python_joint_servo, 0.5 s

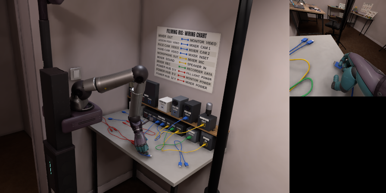R joints 49 70 24 114 70 -65 29, 344 -285 15, 29 -28 -91, -69 -72 0, 19, tips 17 24 107, 17 71 108, 6 43 75, -10 41 66, -21 39 60. Torso joints 788. Base. Camera -594 -1186 858, 66 67 -34, 72 -69 5
arm.servo_j([0.850, 1.224, 0.417, 1.993, 1.228, -1.134, 0.503])
arm.gripper.move(0.019)
arm.move_thumb(0.017, 0.024, 0.107)
arm.move_index(0.017, 0.071, 0.108)
arm.move_middle(0.006, 0.043, 0.075)
arm.move_ring(-0.010, 0.041, 0.066)
arm.move_little(-0.021, 0.039, 0.060)
torso.move(0.788)
base.move(0.000, 0.000, 0.000)

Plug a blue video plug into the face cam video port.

arm.servo_j([0.862, 1.242, 0.395, 1.991, 1.194, -1.121, 0.520])
arm.move_index(0.017, 0.071, 0.107)
arm.move_middle(0.006, 0.044, 0.075)
